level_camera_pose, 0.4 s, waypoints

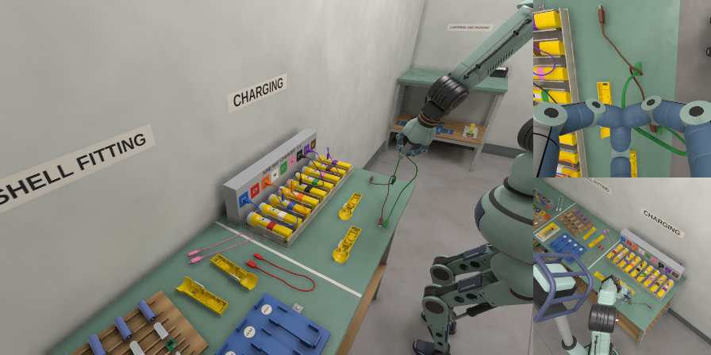R 449 461 850, -13 93 35, 32 38 -87, 0, tips 0 -6 133, 7 3 131, -7 2 131. Base. Camera 679, -2 53 85, 100 4 0
R612615463487593535532538413000t500500500i500500500m500500500 B500500500

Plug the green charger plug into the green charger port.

R609606467487593535532538413000t500509492i488495491m513494490
